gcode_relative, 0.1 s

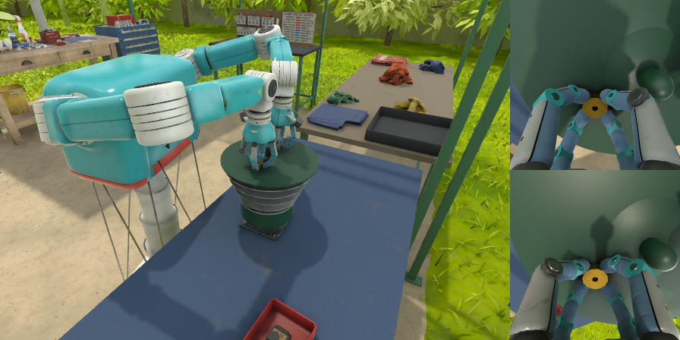R 429 -56 265, 0 -1 -100, 100 3 0, 22, tips 0 -17 122, 18 0 122, 0 18 122, -18 0 123. L 456 70 266, -1 0 -100, 3 -100 0, 21, tips 0 17 122, 17 0 121, 0 -17 122, -17 0 122. Base. Camera 629 -704 679, -26 80 -54, 95 31 1

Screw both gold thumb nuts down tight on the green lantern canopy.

T1 G91 G1 X0.1 Y0.1 Z0.4 A0.0 B-0.2 C-5.5 S7.3
T2 G91 G1 X0.0 Y0.0 Z0.0 A0.0 B0.1 C-5.8 S6.1
